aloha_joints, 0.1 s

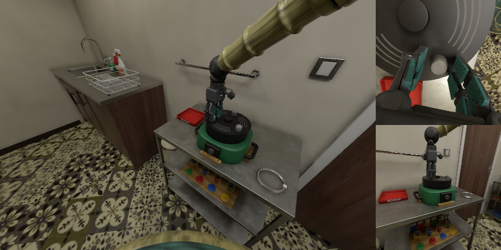R joints 152 6 26 102 160 56 165, 699 -40 183, 0 0 -100, -75 67 0, 48. Torso joints 467. Camera 137 11 530, 79 11 -60, 14 -99 0
[2.652, 0.096, 0.457, 1.788, 2.792, 0.973, 2.874, 0.43, 0.467]

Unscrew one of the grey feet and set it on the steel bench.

[2.648, 0.095, 0.454, 1.796, 2.788, 0.958, 2.876, 0.08, 0.467]
